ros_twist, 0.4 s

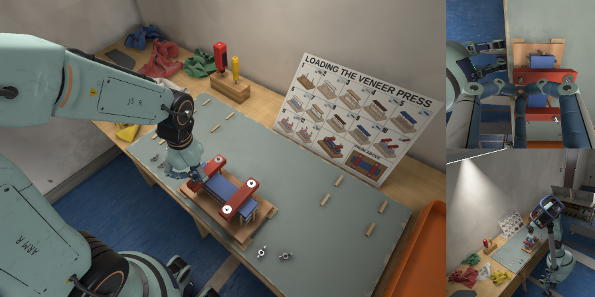R 276 52 175, 0 0 -100, 84 -54 0, 17, tips 0 -17 133, 14 8 133, -15 8 133. Base. Camera 91 -270 741, 43 43 -79, 64 -76 -7

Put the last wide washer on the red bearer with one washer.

twist: {linear: {x: -0.003, y: 0.001, z: -0.043}, angular: {x: 0.00, y: 0.00, z: 0.00}}
gripper: {position: 0.002}
thumb: {thumb_x: 0.000, thumb_y: 0.000, thumb_z: 0.000}
index: {index_x: 0.000, index_y: 0.000, index_z: 0.000}
middle: {middle_x: 0.000, middle_y: 0.000, middle_z: 0.000}
cmd_vel: {linear: {x: 0.000, y: 0.000}, angular: {z: 0.000}}
